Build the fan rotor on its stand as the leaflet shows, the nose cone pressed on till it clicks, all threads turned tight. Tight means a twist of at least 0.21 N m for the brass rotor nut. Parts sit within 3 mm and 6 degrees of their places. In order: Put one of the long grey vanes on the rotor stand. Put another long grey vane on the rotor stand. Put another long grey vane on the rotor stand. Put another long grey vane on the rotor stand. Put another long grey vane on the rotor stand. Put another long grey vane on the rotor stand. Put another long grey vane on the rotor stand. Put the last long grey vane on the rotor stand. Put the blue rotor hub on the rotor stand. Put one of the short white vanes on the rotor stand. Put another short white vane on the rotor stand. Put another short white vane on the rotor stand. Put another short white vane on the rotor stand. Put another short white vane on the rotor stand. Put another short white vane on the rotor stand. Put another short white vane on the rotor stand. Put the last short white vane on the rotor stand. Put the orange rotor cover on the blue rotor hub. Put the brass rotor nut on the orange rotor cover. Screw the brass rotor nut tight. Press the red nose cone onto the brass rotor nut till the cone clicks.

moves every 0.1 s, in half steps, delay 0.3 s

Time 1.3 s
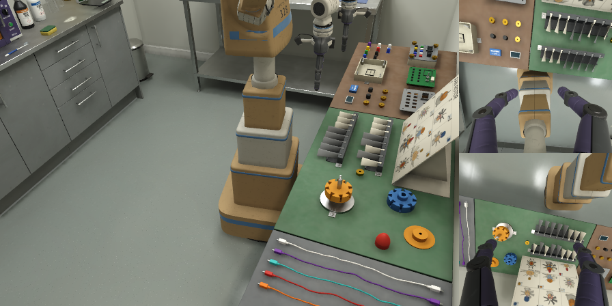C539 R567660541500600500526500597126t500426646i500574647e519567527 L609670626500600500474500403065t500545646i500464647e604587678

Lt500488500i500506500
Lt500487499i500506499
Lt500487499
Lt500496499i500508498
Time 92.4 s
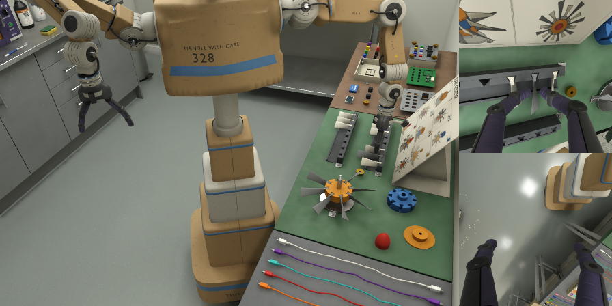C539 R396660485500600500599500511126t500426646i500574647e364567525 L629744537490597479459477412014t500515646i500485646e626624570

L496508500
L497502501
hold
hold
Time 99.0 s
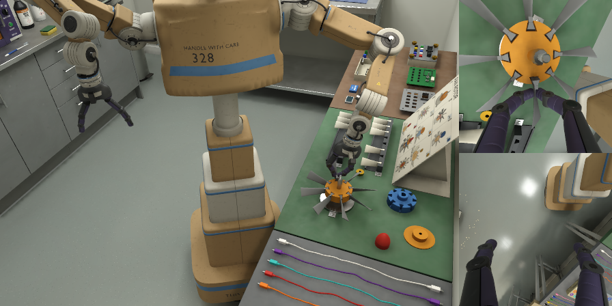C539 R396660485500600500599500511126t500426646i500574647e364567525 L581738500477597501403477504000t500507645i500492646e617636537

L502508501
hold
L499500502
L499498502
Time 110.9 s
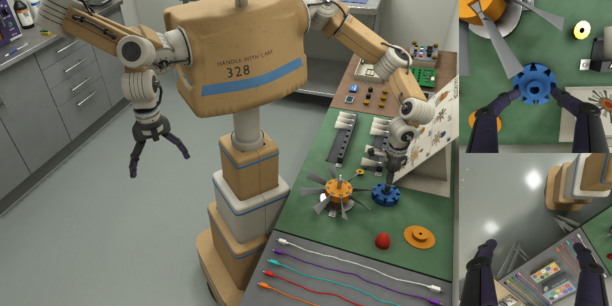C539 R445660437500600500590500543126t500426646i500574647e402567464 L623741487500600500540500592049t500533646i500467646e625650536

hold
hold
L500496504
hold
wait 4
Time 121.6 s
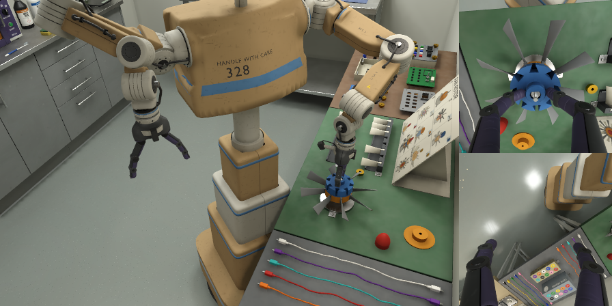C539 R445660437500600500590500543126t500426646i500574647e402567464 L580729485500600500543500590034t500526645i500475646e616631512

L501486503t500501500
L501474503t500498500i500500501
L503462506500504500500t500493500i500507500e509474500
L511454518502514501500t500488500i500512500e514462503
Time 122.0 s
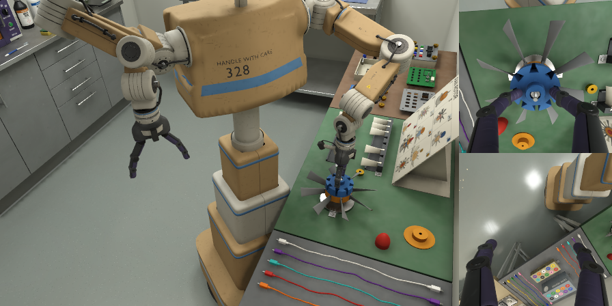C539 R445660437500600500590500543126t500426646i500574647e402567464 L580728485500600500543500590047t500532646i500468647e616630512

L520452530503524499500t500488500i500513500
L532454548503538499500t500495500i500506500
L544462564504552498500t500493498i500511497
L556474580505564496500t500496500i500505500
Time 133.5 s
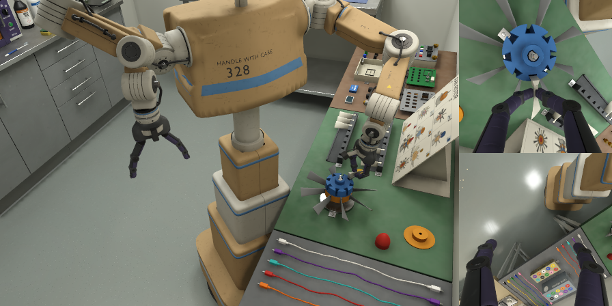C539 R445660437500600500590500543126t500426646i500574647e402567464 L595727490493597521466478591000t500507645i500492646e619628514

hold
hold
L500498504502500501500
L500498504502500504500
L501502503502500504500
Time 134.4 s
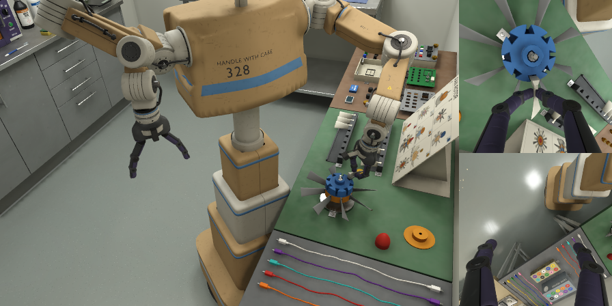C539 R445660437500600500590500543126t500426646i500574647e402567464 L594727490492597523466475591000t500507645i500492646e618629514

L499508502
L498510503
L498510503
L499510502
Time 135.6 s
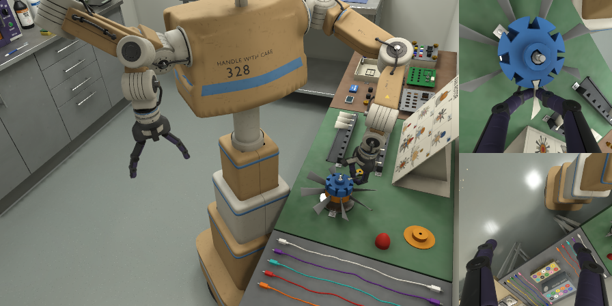C539 R445660437500600500590500543126t500426646i500574647e402567464 L594734490492597524466475591000t500507645i500492646e616633513

Lt500501500i500501500
Lt500502500i500498500
Lt500503500i500496500
Lt500505500i500495500
Lt500506500i500495500
Li500497500
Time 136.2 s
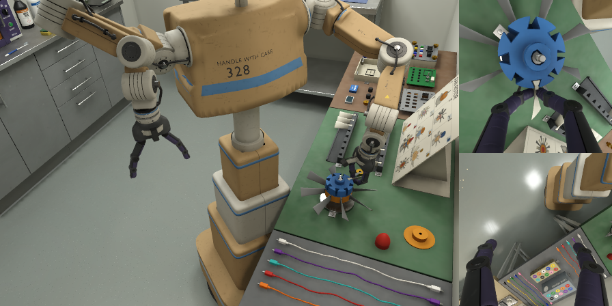C539 R445660437500600500590500543126t500426646i500574647e402567464 L594734490492597524466475591002t500509645i500490646e616633513

hold
L501496503
L502492501
L503482499
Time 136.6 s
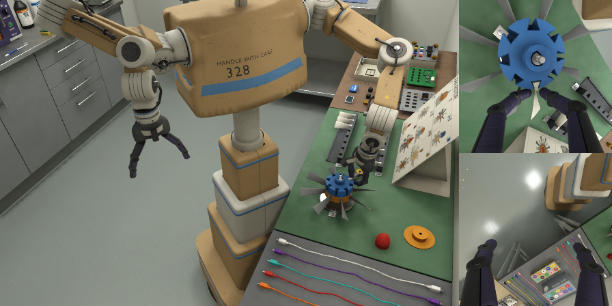C539 R445660437500600500590500543126t500426646i500574647e402567464 L594734490492597524466475591014t500515645i500485646e616633513

L503472499
L503462502500506500500
L505454507500516500500t500500501e507462495
L506450522500530500500e511450497
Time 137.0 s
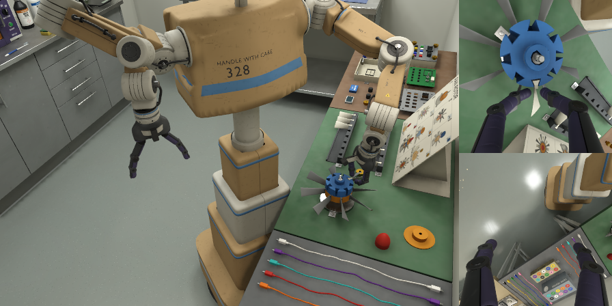C539 R445660437500600500590500543126t500426646i500574647e402567464 L594732489492597524467475591014t500516645i500485646e616632513

L508454539500544500500e516452504
L513464558500560500500e519460511
L518474574500576500500
L522484586502588501500
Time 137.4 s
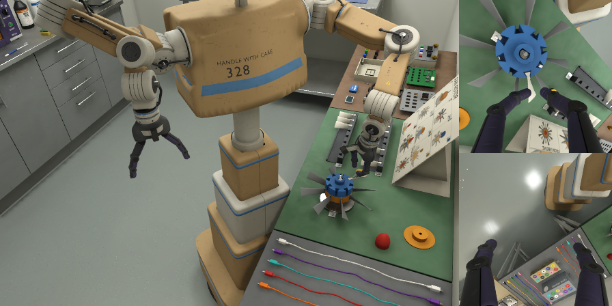C539 R445660437500600500590500543126t500426646i500574647e402567464 L596721493497597524486476596014t500516646i500485646e620622514

L530492593502596501500
L536498591500596500500
L543500591500596500500
L546498588500596500500
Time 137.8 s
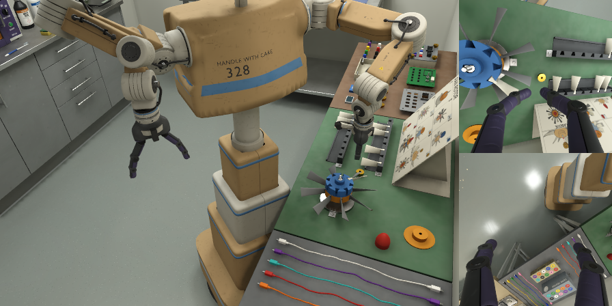C539 R445660437500600500590500543126t500426646i500574647e402567464 L600718508510597522539476589014t500516646i500485646e624617518

L551498589502600501500
L548498582502592501500
L536498571500578500500e542520641
L528498564500568500500e529526668
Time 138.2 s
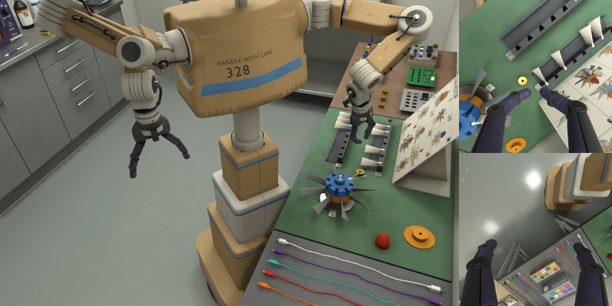C539 R445660437500600500590500543126t500426646i500574647e402567464 L611718529522597507592476532014t500516646i500485646e635617536

L524500559500564500500e506518688
L519500559500562500500e482496685
L517498560498560499500
L513498558498560499500
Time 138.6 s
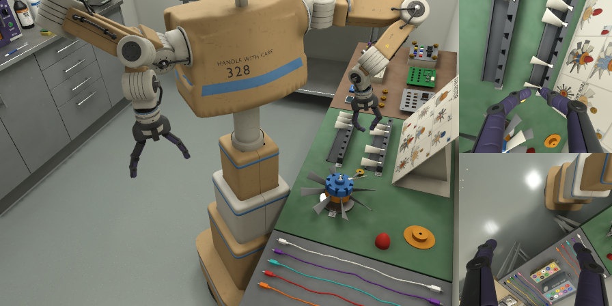C539 R445660437500600500590500543126t500426646i500574647e402567464 L617718543522597495596478481014t500516646i500485646e641621571

L508502560498562499500
L500506562499564502500e438454598
L497510567497568501500e448452567
L492522578497582501500e455458551
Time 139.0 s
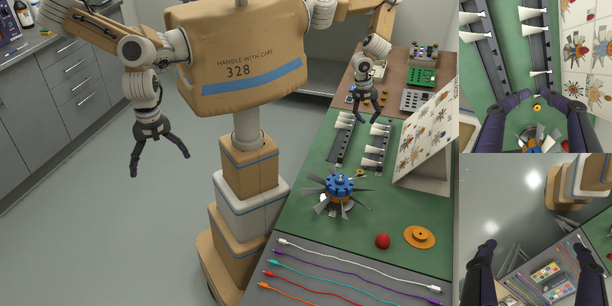C539 R445660437500600500590500543126t500426646i500574647e402567464 L620719556518597487577477441014t500516646i500485646e630615605

L485534588497594501500e473472528
L478546591498596499500e509490489
L479556587500590500500e545512449
L479560573500582500500e557540429
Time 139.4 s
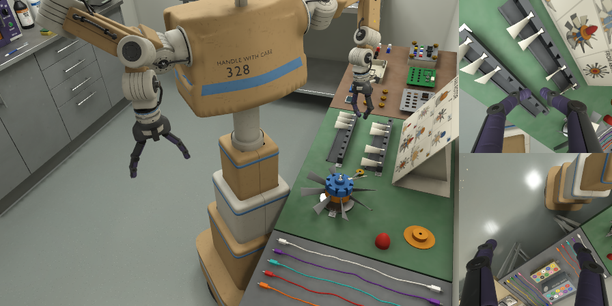C539 R445660437500600500590500543126t500426646i500574647e403567464 L619723570509597480540478411014t500516646i500485646e622608615

L483556555498566499500e547558433
L487552539500548500500e533564445
L491548525501530498500
L491542511501516498500
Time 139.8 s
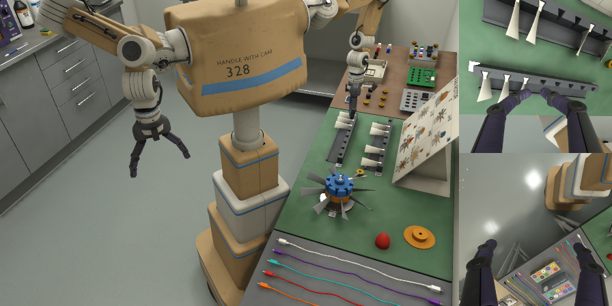C539 R446660437500600500590500543126t500426646i500574647e403567464 L614735587495597478479477405014t500516646i500485646e629610607

L495532502
L496524495e501530487
L496518495500500500500e498520496
L498510499
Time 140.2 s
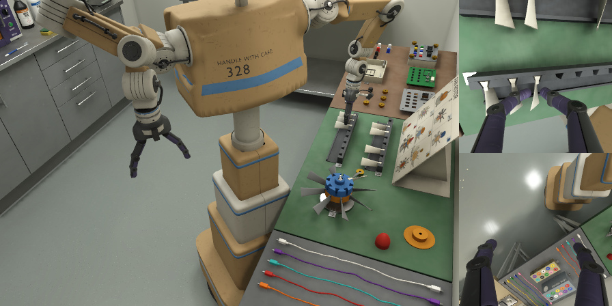C539 R446660437500600500590500543126t500426646i500574647e403567464 L612746591490597480460478411014t500516646i500485646e634625595

L498504499
L498502499i500499501
hold
hold
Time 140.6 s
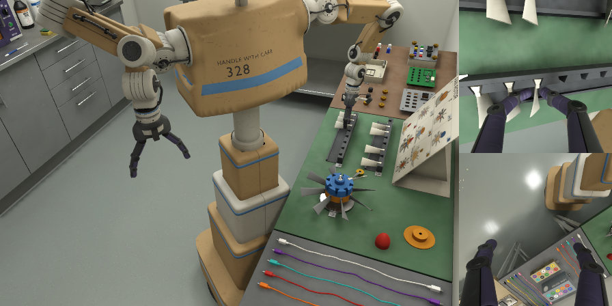C539 R445660437500600500590500543126t500426646i500574647e403567464 L612749591490597480460477411013t500516646i500486646e634628595

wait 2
Li500498500
hold
L498498499
hold
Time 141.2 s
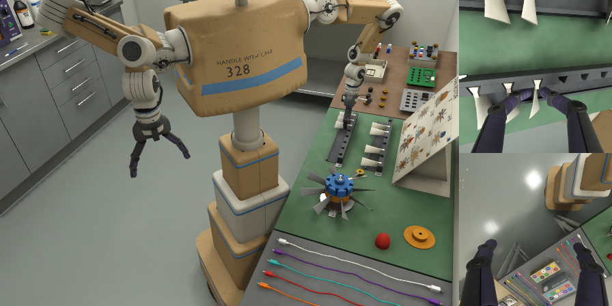C539 R445660437500600500590500543126t500426646i500574647e403567464 L612749590490597480460478411013t500516646i500486647e634628594

hold
Lt500498500
Lt500494499i500504500
Lt500494500i500505500
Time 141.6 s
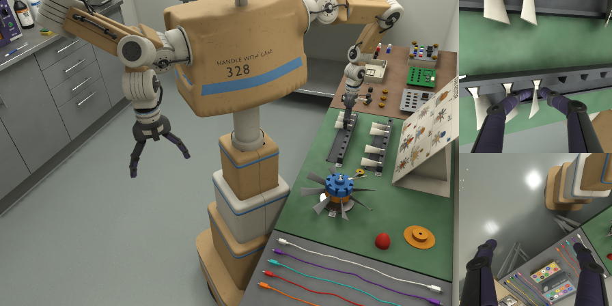C539 R446660437500600500590500543126t500426646i500574647e403567464 L612749590490597480460478411014t500516646i500485647e634628594

Lt500495500
Lt500495500i500505500
Lt500495500i500505500
Lt500499499i500501499
Lt500490494i500515492
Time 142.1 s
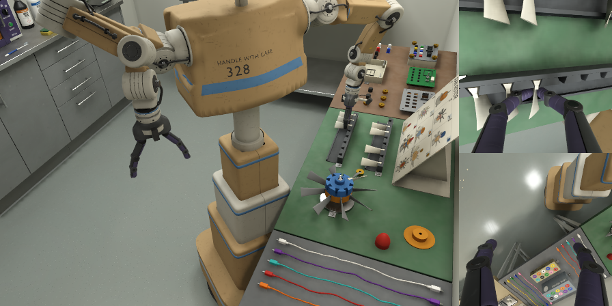C539 R446660437500600500590500543126t500426646i500574647e403567464 L612749590490597480460478411004t500509646i500489647e634628594

Lt500481489i500528484
Lt500476485i500535477
Lt500477486i500534478
L498496503i500533479
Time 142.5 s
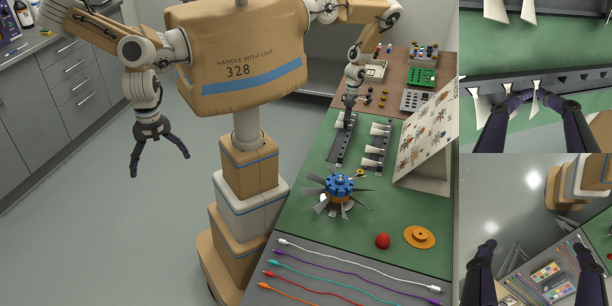C539 R446660437500600500590500543126t500426646i500574647e403567464 L612749590490597480460477411000t500507645i500491646e634628594

L498490503
L499482502
L499474502
L498464499500498500500
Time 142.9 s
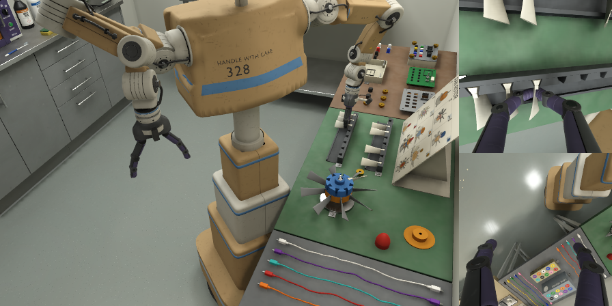C539 R446660437500600500590500543126t500426646i500574647e403567464 L612749590490597480460477411000t500507645i500492646e634628594

L496454495500496500500
L494450483498484499500
Re499500502 L492452466498472499500e497458510
L489458446500456500500
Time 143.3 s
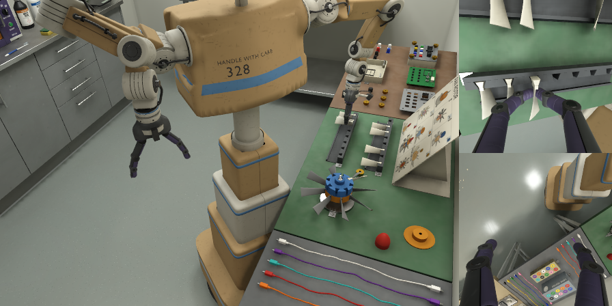C539 R446660437500600500590500543126t500426646i500574647e403567464 L611742590491598480461478410000t500506645i500491646e633620598

L484466427499440502500
L482474407497426501500
L478480393500414500500
L477486395500414500500
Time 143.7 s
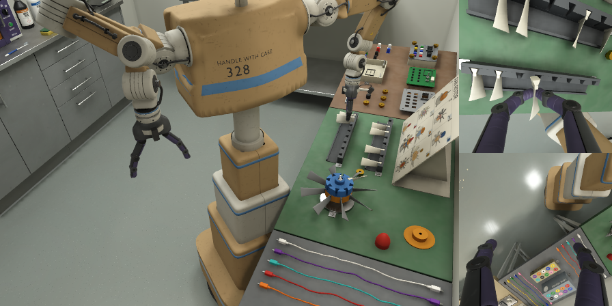C539 R446660437500600500590500543126t500426646i500574647e403567464 L610734581497598478485478404000t500506645i500491646e633613600

L482488414500428500500
L484490427500438500500
L485492434500444500500
L487492442500452500500
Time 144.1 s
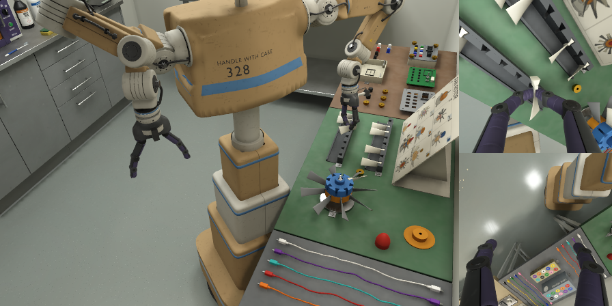C539 R445660437500600500590500543126t500426646i500574647e403567464 L606730559509597480543478412000t500506645i500491646e634619597

L491494456500462500500
L492494461500464500500e507550391
L493496459500462500500e499544364
L497496457503462499500e490530352
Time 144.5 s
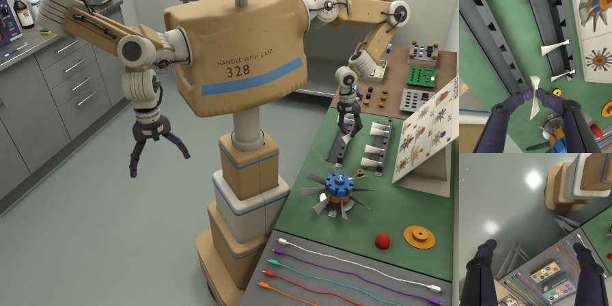C539 R445660437500600500590500543126t500426646i500574647e403567464 L604728544516597484572477435000t500506645i500492646e637630586

L494496446505452498500e476514330
L493492432504440498500e463490323
L491490422504432498500e454462341
L485488409504420498500e447440355
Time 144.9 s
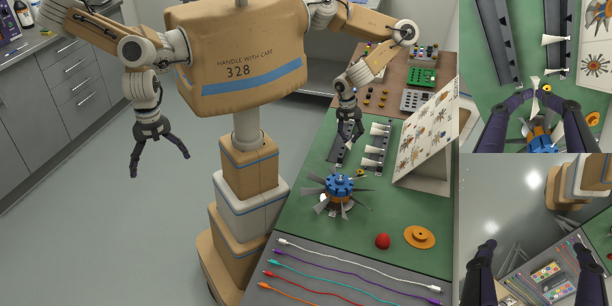C539 R445660437500600500590500543126t500426646i500574647e403567464 L602727534519597488588478457000t500506645i500492646e637639562

L481486391503406499500e434428369
L479484382501402498500e432430393
L479484382500404500500e437460425
L481488391499412502500e444490448
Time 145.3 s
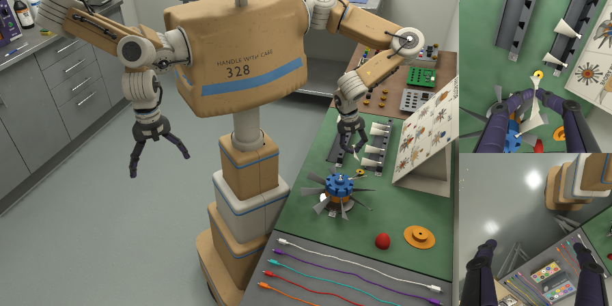C539 R445660437500600500590500543126t500426646i500574647e402567464 L600725515523597501597477509000t500506645i500492646e628632528

L482496405499420502500e446506458
L487502421500434500500e444508461
L492506440498450499500e448506466
L497510461498468499500
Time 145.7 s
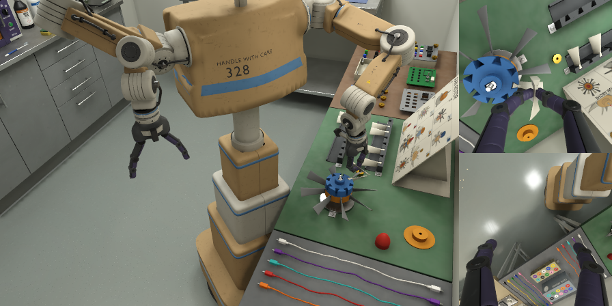C539 R445660437500600500590500543126t500426646i500574647e402567464 L596723490518597516569476568000t500506645i500492646e615623509

L499512481497482501500
L499510493497492501500
L503506499
L502504504
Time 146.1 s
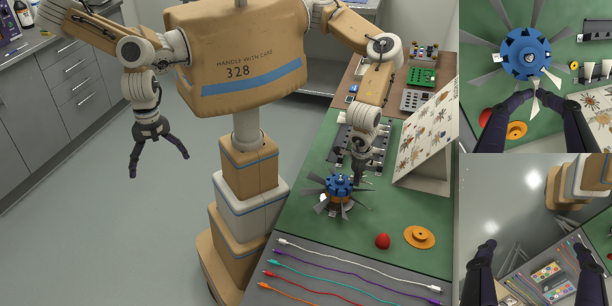C539 R445660437500600500590500543126t500426646i500574647e402567464 L593725478511597521542476588000t500506645i500492646e604625502

hold
hold
hold
L501496503
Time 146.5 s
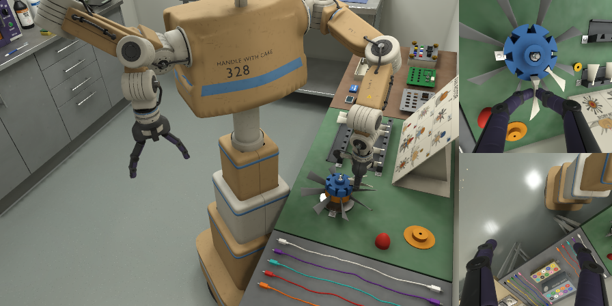C539 R445660437500600500590500543126t500426646i500574647e402567464 L594727478511597521541476588000t500506645i500492646e603626502

hold
L502496505
hold
hold
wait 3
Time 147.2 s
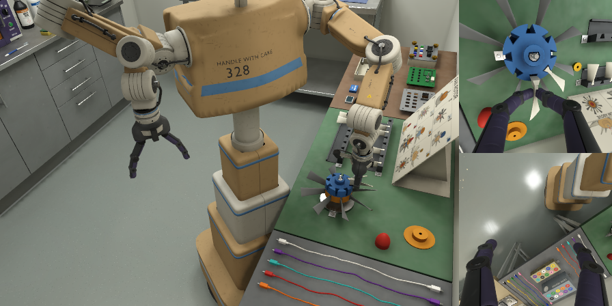C539 R445660437500600500590500543126t500426646i500574647e402567464 L594727478511597521541476588000t500506645i500492646e604626502

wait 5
L502500504502496501500
L503500506504490505500
L503500506504490505500
L502500504
L500504504
L500506504
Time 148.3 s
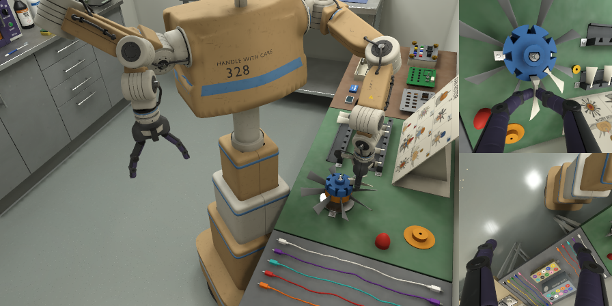C539 R445660437500600500590500543126t500426646i500574647e402567464 L594727478508597523537475589000t500506645i500492646e603627502

L501508503t500478488i500534478
L500510504
L499510506
L500508504
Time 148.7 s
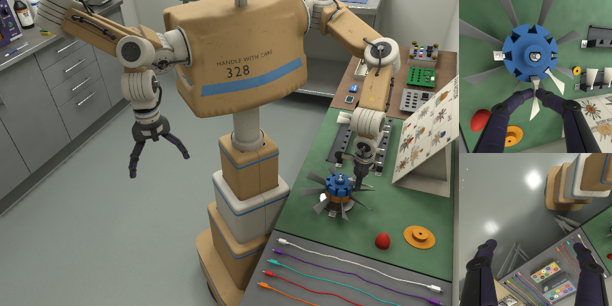C539 R445660437500600500590500543126t500426646i500574647e402567464 L594729478508597524536475590000t500506645i500492646e603628502

L500508504
L498508503
L498510503
L501510503
